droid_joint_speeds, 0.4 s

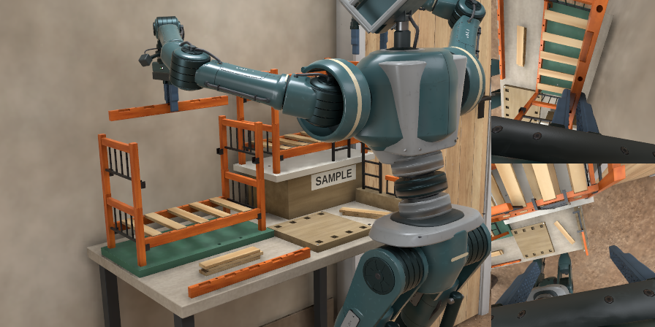R joints 143 52 -109 94 -56 112 -137, 389 -288 1281, -1 0 -100, 0 -100 0, 110. L joints 108 42 -91 66 -82 106 115, 549 317 1161, 0 0 -100, 100 0 0, 11. Torso joints 434. Base. Camera -958 1200 1406, 78 -58 -23, -60 -80 -4

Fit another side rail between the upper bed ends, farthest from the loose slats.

[0.00, 0.00, 0.00, 0.00, 0.00, 0.00, 0.00, 0.00, -0.07, -0.17, -0.02, -0.36, -0.05, -0.06, -0.18, 1.00, 0.000, 0.000, 0.000, 0.000]
